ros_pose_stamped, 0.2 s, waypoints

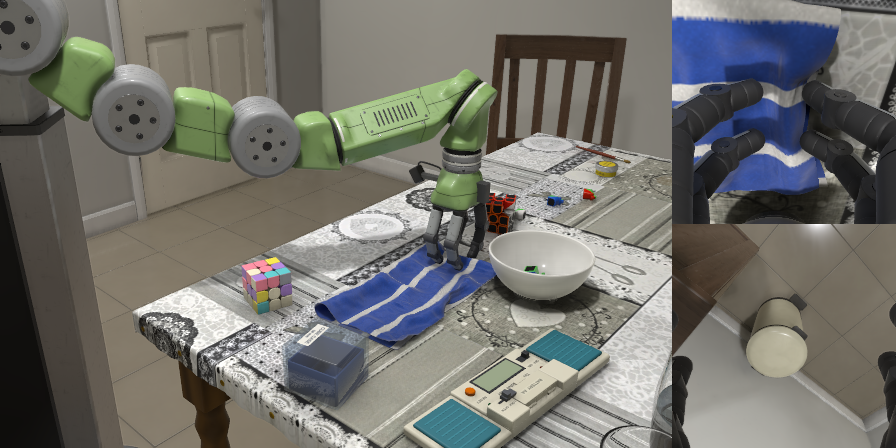R 634 1 178, 0 0 -100, 0 100 0, 126, tips 18 -74 147, 18 74 147, -18 74 147, -18 -74 147. L -60 773 16, 0 0 -100, -74 67 0, 23, tips 18 18 147, 18 -21 146, -18 -21 146, -18 19 147. Camera 924 560 517, -91 2 -41, 2 100 -1
right_pose: {position: {x: 0.6336, y: 0.0013, z: 0.1776}, orientation: {x: 0.000, y: -1.000, z: 0.001, w: 0.001}}
right_gripper: {position: 0.1261}
right_thumb: {thumb_x: 0.0184, thumb_y: -0.0738, thumb_z: 0.1467}
right_index: {index_x: 0.0184, index_y: 0.0736, index_z: 0.1467}
right_middle: {middle_x: -0.0184, middle_y: 0.0736, middle_z: 0.1467}
right_ring: {ring_x: -0.0184, ring_y: -0.0736, ring_z: 0.1467}
left_pose: {position: {x: -0.0602, y: 0.7726, z: 0.0156}, orientation: {x: -0.406, y: 0.914, z: -0.001, w: 0.002}}
left_gripper: {position: 0.0233}
left_thumb: {thumb_x: 0.0184, thumb_y: 0.0184, thumb_z: 0.1465}
left_index: {index_x: 0.0184, index_y: -0.0209, index_z: 0.1464}
left_middle: {middle_x: -0.0184, middle_y: -0.0206, middle_z: 0.1465}
left_ring: {ring_x: -0.0184, ring_y: 0.0193, ring_z: 0.1465}

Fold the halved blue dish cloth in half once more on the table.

right_pose: {position: {x: 0.6337, y: 0.0016, z: 0.1777}, orientation: {x: 0.000, y: -1.000, z: 0.000, w: 0.000}}
left_pose: {position: {x: -0.0587, y: 0.7696, z: 0.0126}, orientation: {x: -0.406, y: 0.914, z: -0.002, w: 0.000}}
left_gripper: {position: 0.0152}
left_thumb: {thumb_x: 0.0184, thumb_y: 0.0133, thumb_z: 0.1465}
left_index: {index_x: 0.0184, index_y: -0.0159, index_z: 0.1464}
left_middle: {middle_x: -0.0184, middle_y: -0.0156, middle_z: 0.1465}
left_ring: {ring_x: -0.0184, ring_y: 0.0143, ring_z: 0.1465}
